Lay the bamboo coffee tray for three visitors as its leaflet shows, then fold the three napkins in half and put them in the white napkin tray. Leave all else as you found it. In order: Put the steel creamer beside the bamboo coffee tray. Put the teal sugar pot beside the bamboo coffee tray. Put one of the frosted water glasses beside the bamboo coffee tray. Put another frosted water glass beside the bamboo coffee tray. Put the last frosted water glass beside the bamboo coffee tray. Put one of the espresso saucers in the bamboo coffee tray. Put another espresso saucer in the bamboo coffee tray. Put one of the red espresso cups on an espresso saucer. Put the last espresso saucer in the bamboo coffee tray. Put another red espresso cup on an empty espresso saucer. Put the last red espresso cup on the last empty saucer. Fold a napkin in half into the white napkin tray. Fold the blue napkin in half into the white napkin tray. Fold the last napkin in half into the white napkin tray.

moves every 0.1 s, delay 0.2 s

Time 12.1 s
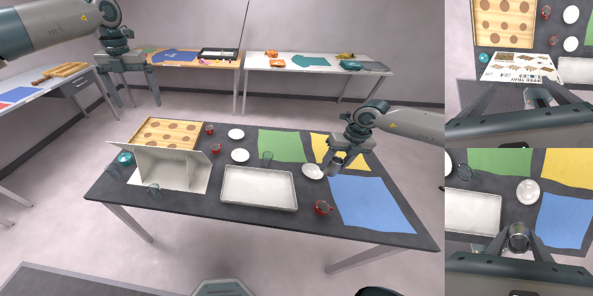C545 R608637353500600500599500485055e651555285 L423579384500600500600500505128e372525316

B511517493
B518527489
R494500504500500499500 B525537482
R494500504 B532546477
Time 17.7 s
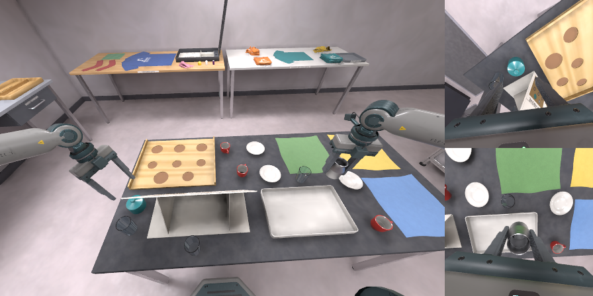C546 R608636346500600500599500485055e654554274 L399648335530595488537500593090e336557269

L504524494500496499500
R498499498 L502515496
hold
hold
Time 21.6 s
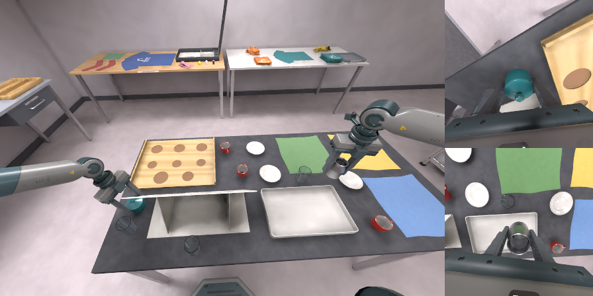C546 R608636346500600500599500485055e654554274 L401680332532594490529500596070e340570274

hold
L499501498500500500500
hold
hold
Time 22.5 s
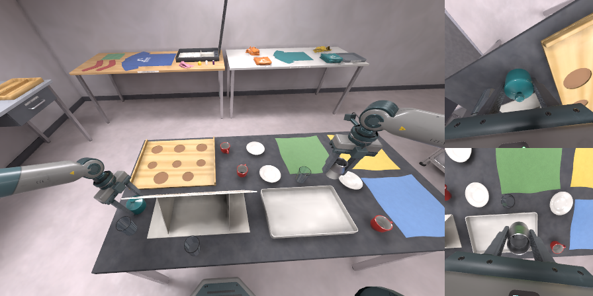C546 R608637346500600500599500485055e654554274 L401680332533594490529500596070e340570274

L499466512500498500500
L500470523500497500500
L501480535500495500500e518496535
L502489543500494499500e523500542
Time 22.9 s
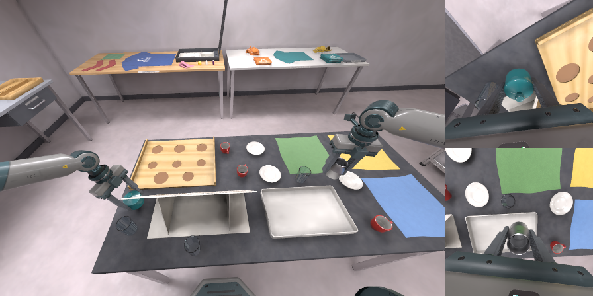C546 R608636346500600500599500485055e654554274 L401671334533594491529500596070e338567272

L501496547500493500500e527504546
L502499548500492500500e529504547
L503499548501492500500
L506500547501492500500
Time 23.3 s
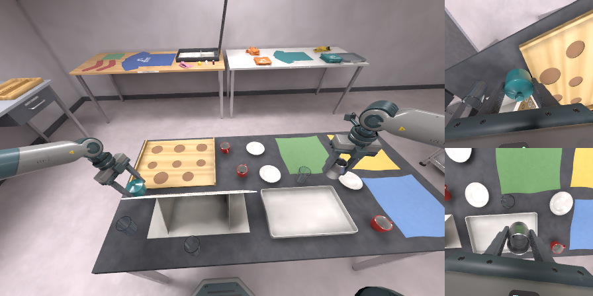C546 R608637346500600500599500485055e654554274 L402667347533594492522500597070e342566279

L513500544501493500500
L521502539
L530503530501497500500
L536506521
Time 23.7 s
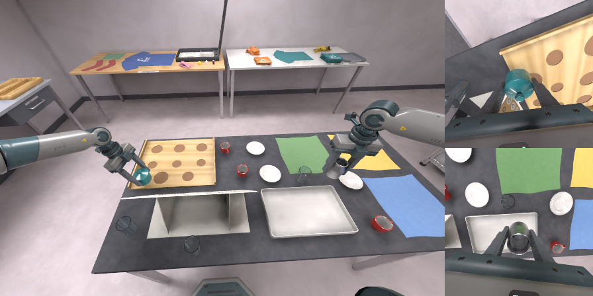C546 R608636346500600500599500485055e654554273 L405666362534594495514500599070e348566289

L534511512
L528517507
L517519503
L508518500
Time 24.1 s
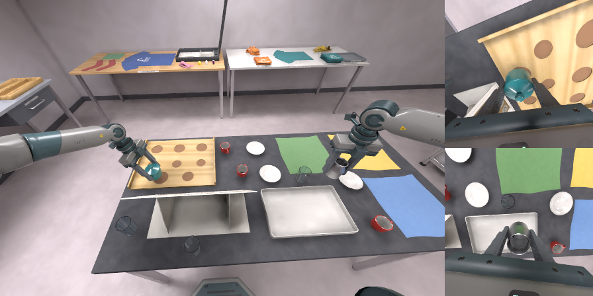C546 R608636346500600500599500485055e654554273 L415668369534594496513500599070e355569297

L502513499
L499507499500500500500
hold
hold
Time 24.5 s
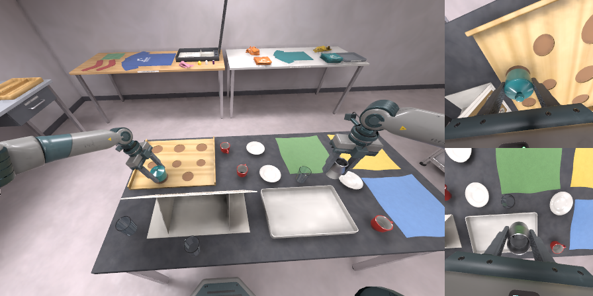C546 R608636346500600500599500485055e654554273 L418674369534594496512500599070e359572300

L499500498
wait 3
L499503498
L499506498
L499509498
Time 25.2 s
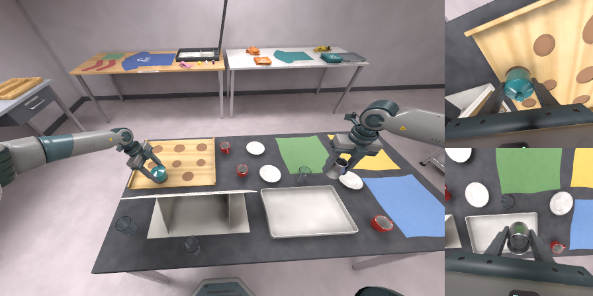C546 R608636346500600500599500485055e654554273 L418674369534594496513500599070e359572300

L499510499
L499509499
L499507499
hold
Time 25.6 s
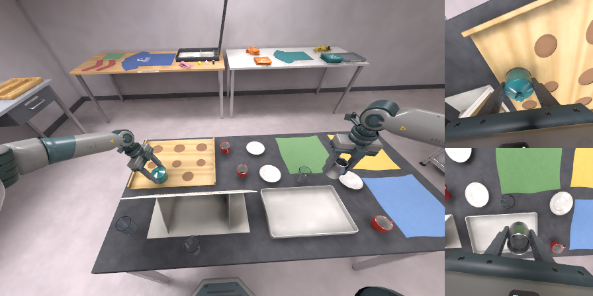C546 R608636346500600500599500485055e654554273 L418677369534594496513500599070e360574301

L499502498
hold
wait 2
L499502499500500500518
hold
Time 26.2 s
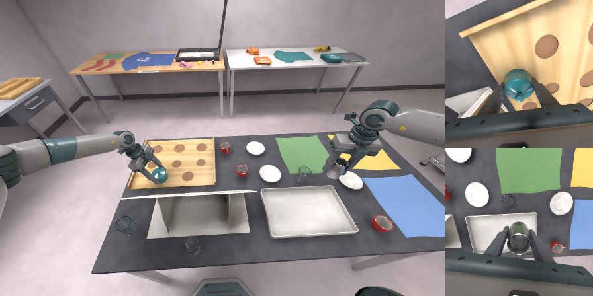C546 R608636346500600500599500485055e654554273 L418678369534594496513500599070e360575301

hold
L499501498
hold
hold
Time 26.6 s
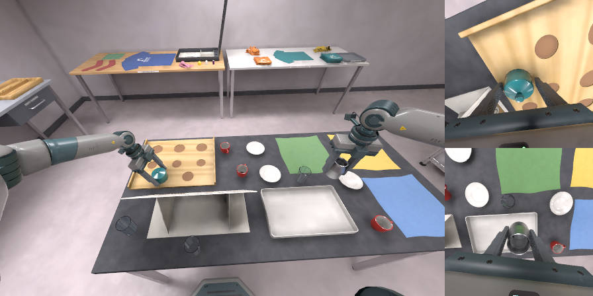C546 R608636346500600500599500485055e654554273 L418678369534594496513500599088e360575301

hold
L498494499
L497486499
L496475499e507487510
L494466498
L491457495
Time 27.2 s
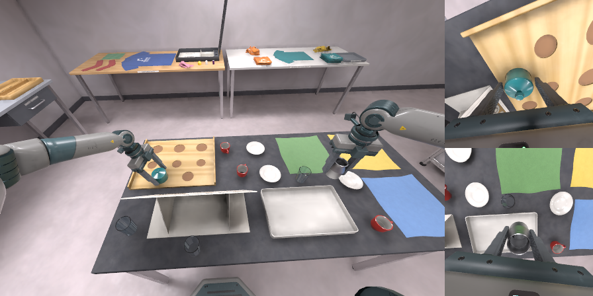C546 R608636346500600500599500485055e654554273 L418676370534594496513500599088e360574301

L488452490
L481457477500500499500
L473466464500500498500
L467478452499500498500
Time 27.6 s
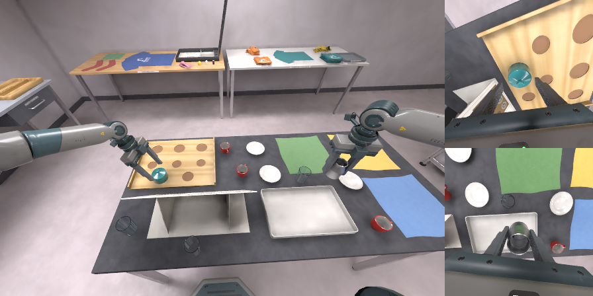C546 R608636346500600500599500485055e653554273 L416663368534594496512500599088e356567298

L465486446499500497500e474490465
L468492442
L473496439
L482498436499500498500
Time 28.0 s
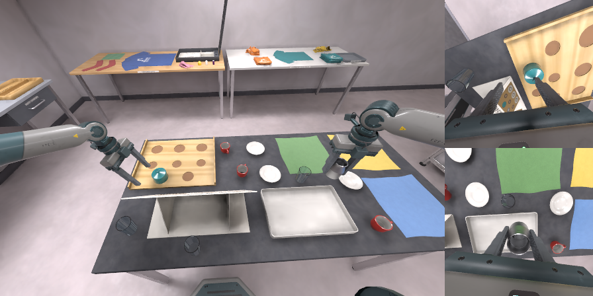C546 R608636346500600500599500485055e654554274 L407655355536593496512499599088e345562285

L489499434
L496501433
L501502433
L504504436
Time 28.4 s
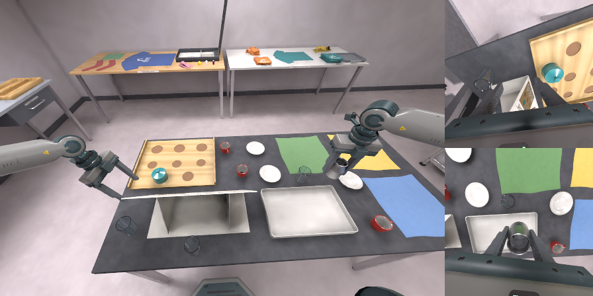C546 R608636346500600500599500485055e654554274 L401654336537593496512500599088e336560268

L506505440
L507509450
L508513460e500501499
L508515471
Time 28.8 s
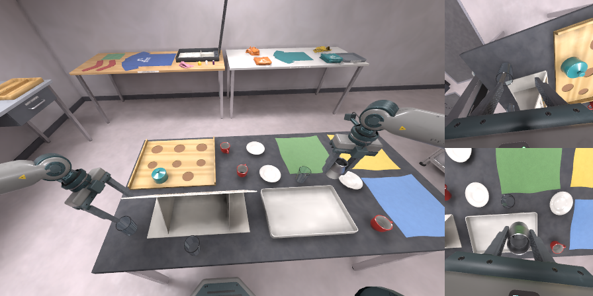C546 R608636346500600500599500485055e654554274 L402655316537593496512500599088e331560253

L507513480
L504509488
hold
hold
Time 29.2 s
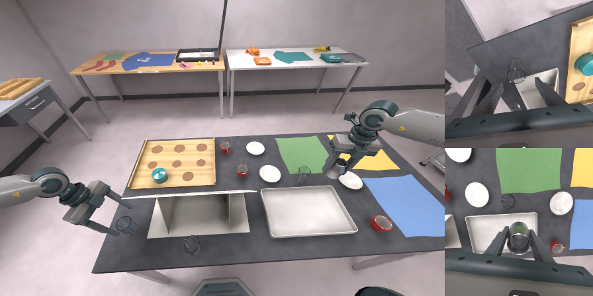C546 R608636346500600500599500485055e653554274 L405659308537593495512500599088e330560247

hold
hold
R492500501500499500500
R485500504500497500500
R474501509500495500500
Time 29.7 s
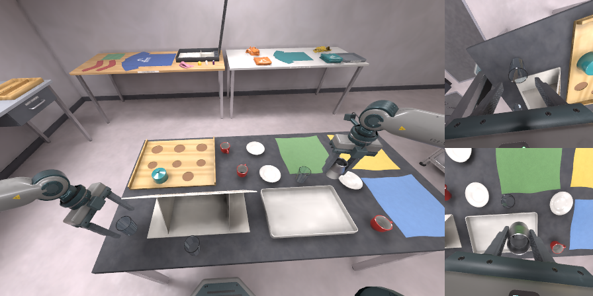C546 R608636346500600500599500485055e654554274 L406660307537593495512500599088e330560247

R465502513500492500500
R455503517500490500500
R447504520500488500500
R441504523501487500500
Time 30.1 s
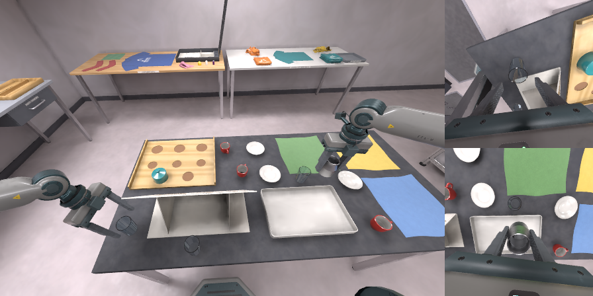C546 R601637349500600500600500490055e651554279 L406660307537593495512500599088e329560247

R437505524501487500500e463503555
R436505525501487500500e459503555
R435504525500486500500
R435504524500486500500
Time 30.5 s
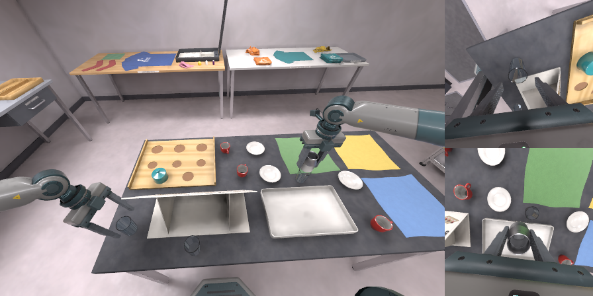C546 R583638357500600500600500504055e643555294 L406660307537593495512500599088e330560247

R435504523500486500500
R434506521500486500500
R434506520501486501500
R433507517501486501500
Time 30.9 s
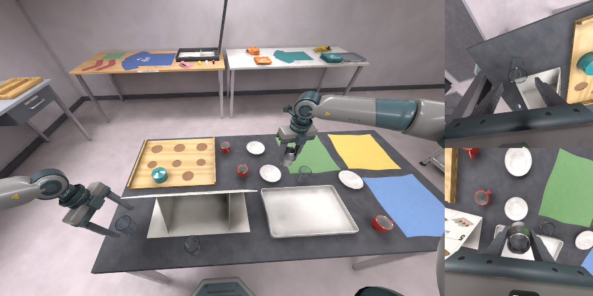C546 R564639365501600500598499519055e630554309 L406659306537593495512500599088e330560247

R432507515501486501500
R432508513501488500500
R431508511500490500500
R431509508e442512528
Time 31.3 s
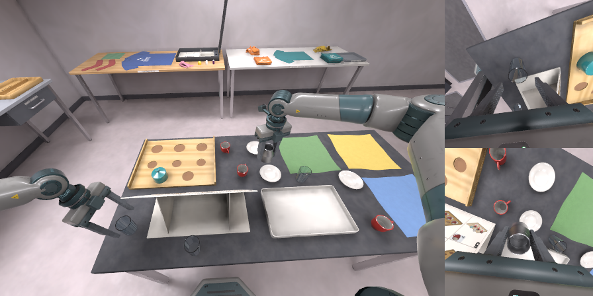C546 R544641371500600500594500533055e614556322 L406659306537593495512500599088e330560246

R431510506500496500500e441512525
R431510504501497500500e441511522
R431511501
R431511499501498500500
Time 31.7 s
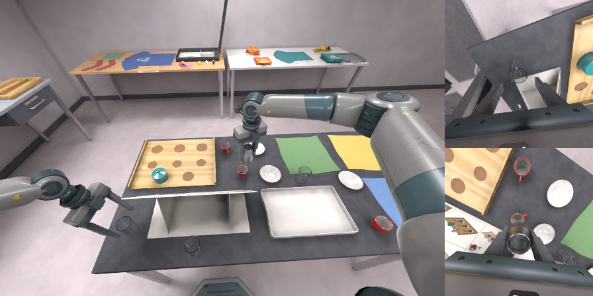C546 R523645374500600499592500540055e596560331 L406660306537593495512500599088e330560247

R431511497501498501500
R431512496
R431512495500498501500
R432512494500498500500
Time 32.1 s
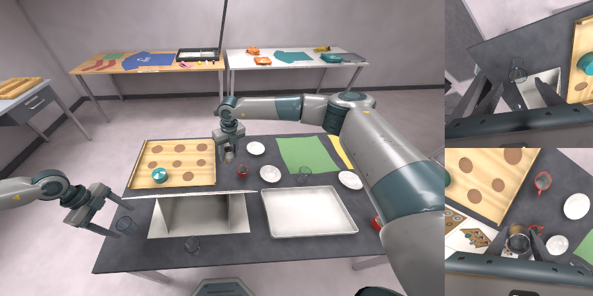C546 R502648374500600500591500542055e578562337 L406660306537593495512500599088e330560247

R432512494500498500500
R432512494501498500500
R432513494501498500500
R433516494501498500500
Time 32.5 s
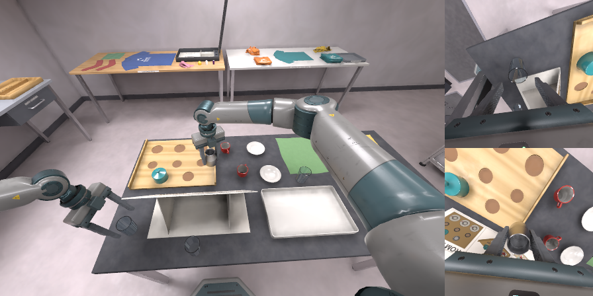C546 R481652373500600499590500544055e558566339 L406660306537593495512500599088e330560247

R436521494501498500500
R446530494501498501500
R459538495
R476542496
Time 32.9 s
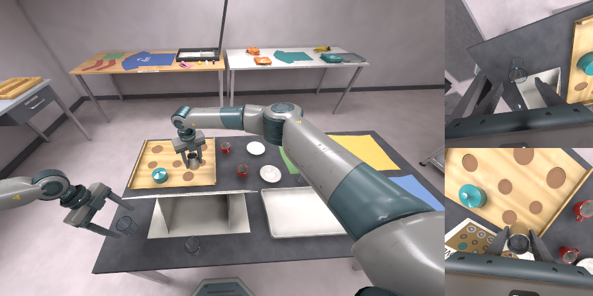C546 R461657372501600500589500546055e537570337 L407660306537593495512500599088e330560247

R488540497
R496533498
R499525498
R500515498
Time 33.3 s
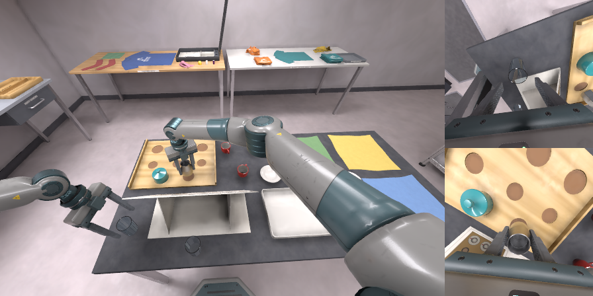C546 R453670371500600500588500547055e526578332 L407660306537593495512500599088e331560246

hold
L498502499
hold
R499500498500500499500
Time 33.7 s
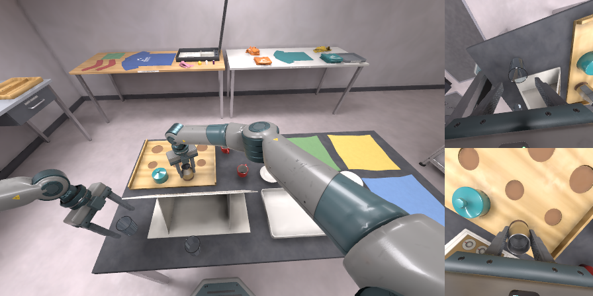C546 R453675372500600500588500547055e524582331 L407660306537593495512500599088e331560247

hold
hold
hold
R500502498
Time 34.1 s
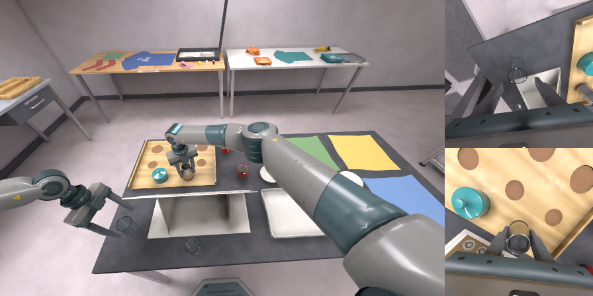C546 R453675372500600500588500547055e523582331 L407660306537593495512500599088e331560247

R500505497
R501508497
R500508497
R500507498
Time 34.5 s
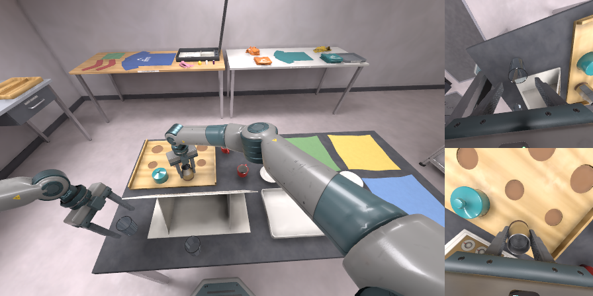C546 R453676371500600500588500547055e523582331 L407660306537593495512500599088e331560247

R499506498
hold
hold
R500501498
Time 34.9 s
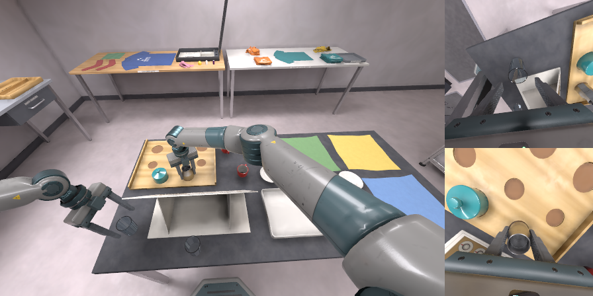C546 R453678371500600500588500547055e523584330 L407660306537593495512500599088e331560247

hold
hold
R500500498500500500527
hold
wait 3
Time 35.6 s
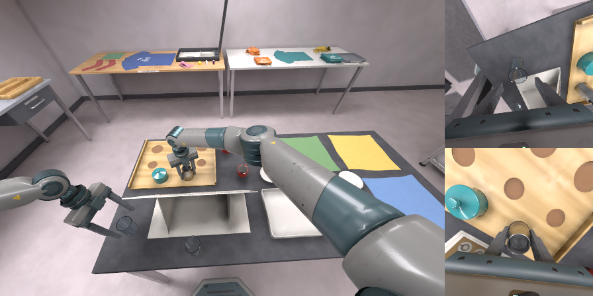C546 R453679371500600500588500547055e523584330 L407660306537593495512500599088e331560247

hold
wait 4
R500493498
R500485498
R500474498
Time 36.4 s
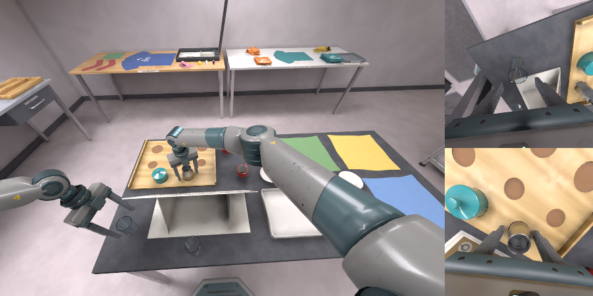C546 R453679371500600500588500547082e522584330 L407660306537593495512500599088e331560247

R499464497
R500454498
R504447498
R517449499500501500500
